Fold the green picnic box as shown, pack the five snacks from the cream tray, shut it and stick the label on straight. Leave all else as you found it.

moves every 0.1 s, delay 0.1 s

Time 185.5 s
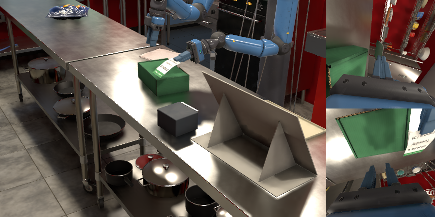C527 R483659730481598491540500409030e539638791 L510670709415526455477403488000e637666751

L491500546500504500500
L492500540500504500500
L493500534500503500500
L494500528
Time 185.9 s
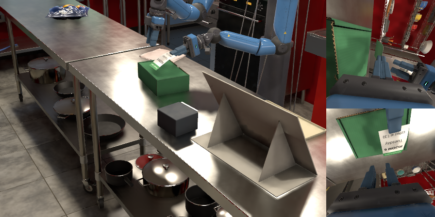C527 R483659730481598491540500409030e539638791 L506670728413526459477403489000e637666751

L495500524500502500500
L497500518
L498500513
R501501500 L499503507501501500500
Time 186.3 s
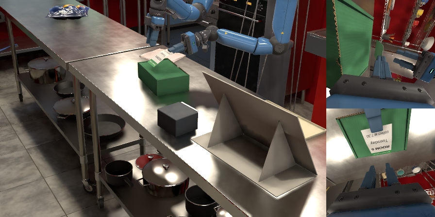C527 R483659730481598491540500409030e539638791 L504670738412526461476403490000e634666751

R501502500 L500507503
R500506500 L501516501
R500510500 L502524501
R500514500 L504525502
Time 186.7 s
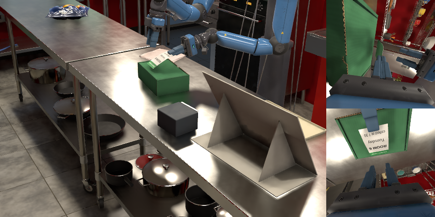C527 R483661730481598491540500409030e539638791 L504675739412526461476403489000e635666751

R501517500 L507522503
R501519501 L507521503
R501517501 L506519502
R500510500 L504512501
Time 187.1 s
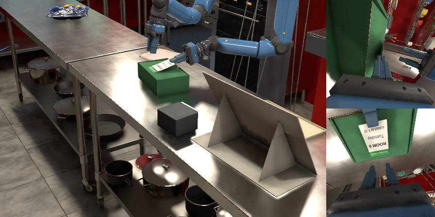C527 R483669730481598491540500409030e541641793 L506685740411526461476403489000e637666750

hold
hold
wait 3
R501499500
hold
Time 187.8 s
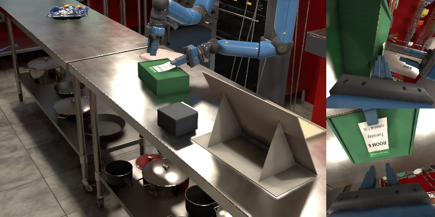C527 R483670730481598491540500409030e541641794 L507687740411526462476403489000e638666750

hold
hold
R501521500
R501540500
R501539501
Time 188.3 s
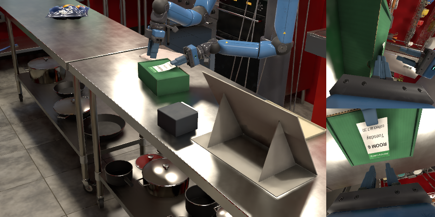C527 R484676730481598492540500409030e542642794 L507687740411526462476403489000e638666750

R500528500500500500500
R500521500
R501516500
R501511500
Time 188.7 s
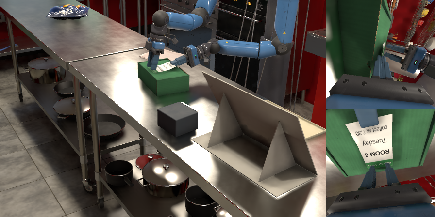C527 R484688730481598492540500409030e543645796 L507687740411526462476403489000e638666750

R501508500 L501500500500500500510
L501499500500500500508
L501498500500500500512
R500508500 L502497500
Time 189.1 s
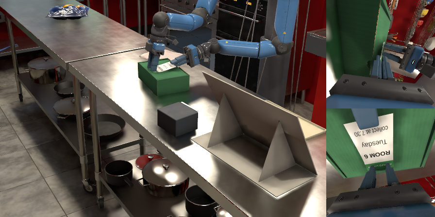C527 R484689730481598491540500409030e544645797 L507686740411526461477403490010e638666750

L502497500
hold
L500500500
L509499504
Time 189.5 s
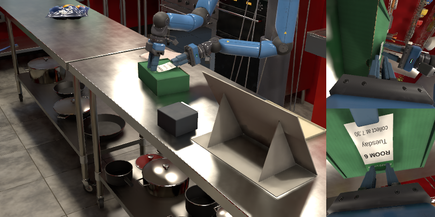C527 R484689730481598491540500409030e544645797 L508686741411526461476403490012e639666750

R500506500 L520496508
R501499501 L526491511
R505491502 L527486512
R515488506 L526482511
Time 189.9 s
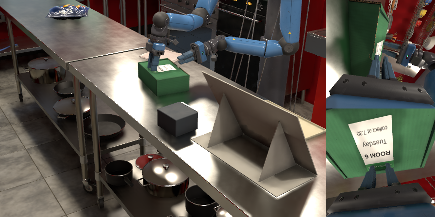C527 R484689730481598492540500409030e544645797 L517683744411526462476403490012e646666748

R525493511 L524481510
R523499511 L516486507
R515503507 L507493504
R506511503
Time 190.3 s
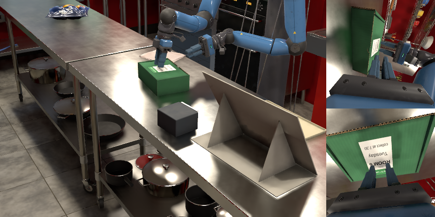C527 R493686734481598491541500409030e549650801 L526676748411526462476403490012e653665745

R502516501
R503504501
R508491503
R517489507
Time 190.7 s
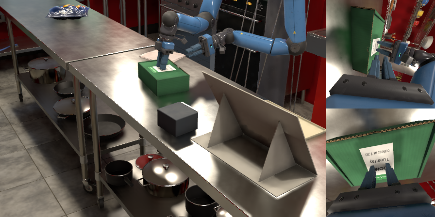C527 R495689735481598492540500409030e551652803 L526676748411526462476403490012e653665745

R525493510500499500500
R520499508500494500500
R511504503500487500500
R505512499500474500500
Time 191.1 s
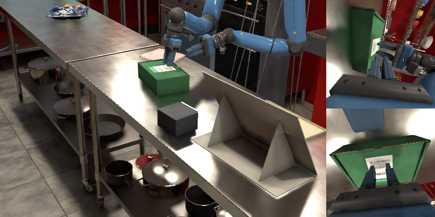C527 R503687738481598490546500411030e555655806 L526676748411526462476403490012e653665745

R502517497500466499500
R501512498500476499500
R501508499500491500500
hold
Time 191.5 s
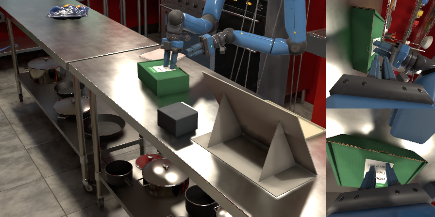C527 R504690738486598484575500434030e556656809 L526676749411526461476403490012e653664745

hold
hold
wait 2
L498501498
hold
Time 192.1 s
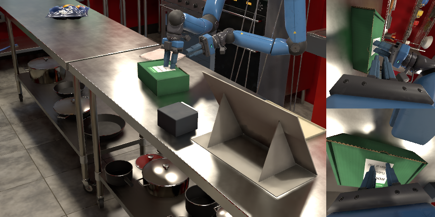C527 R504690738486598485575501434030e556656809 L526676749411526461476403490012e653665745

hold
L498500499
hold
R499505500 L499500499500500500514
R499492500 L503498496
R499476500500501499510 L507496493500500499529
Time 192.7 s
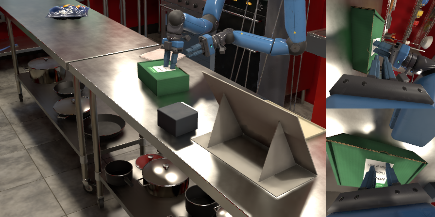C527 R504690738486598485576501434030e556656809 L526676748411526461477403490012e653665745

R498464502498501501500 L510494491
R498463507497500502536 L511493492500500500540
R496464513495500504500 L511493493500500501533
R494468516494500505500 L510495493
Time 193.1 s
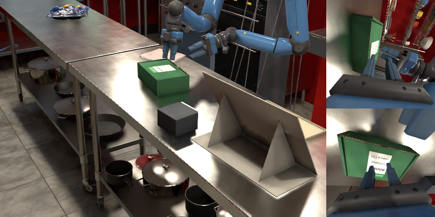C527 R503677739485597482575500434041e554655807 L529674745411526462476404490038e658664744

R495481511496500503500 L505497496
L501499498
hold
hold
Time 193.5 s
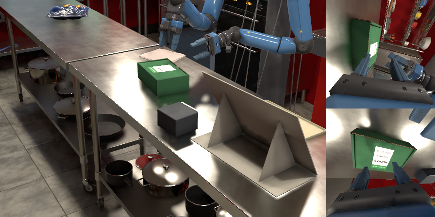C527 R502668743480595476575499434066e554656810 L532672743411526462476403490057e661663744

L500500500
R501499501
L501499502
L502499502
